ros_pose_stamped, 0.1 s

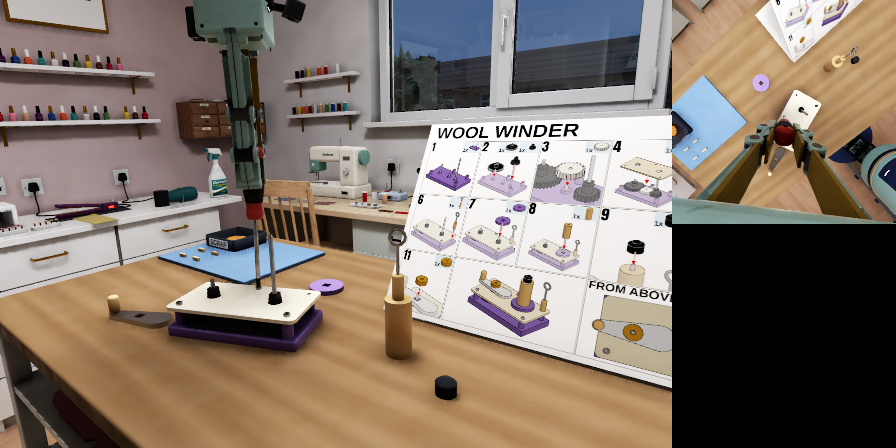R 667 105 217, 0 0 -100, -85 -52 0, 31. Base. Camera 208 -296 270, 84 49 -22, 50 -87 -4
pose: {position: {x: 0.6668, y: 0.1051, z: 0.2169}, orientation: {x: 0.872, y: -0.489, z: 0.000, w: 0.000}}
gripper: {position: 0.0305}
base: {forward: 0.0000, left: 0.0000, turn_left: 0.000}

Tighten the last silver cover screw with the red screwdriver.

pose: {position: {x: 0.6660, y: 0.1047, z: 0.2149}, orientation: {x: 0.787, y: -0.617, z: 0.000, w: 0.000}}
gripper: {position: 0.0000}
base: {forward: -0.0001, left: 0.0001, turn_left: 0.000}
